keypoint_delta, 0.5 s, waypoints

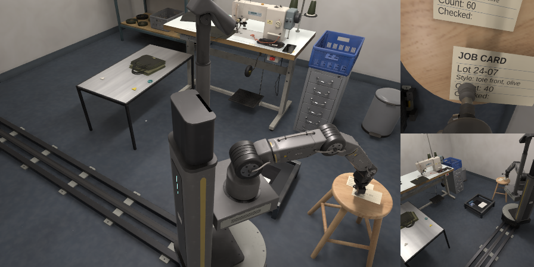R 789 1167 930, 15 99 3, 97 -15 -19, 0. Base. Camera 1191, 0 64 77, 100 0 0

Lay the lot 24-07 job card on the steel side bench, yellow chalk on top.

R347392469595469522590455521 B500500500
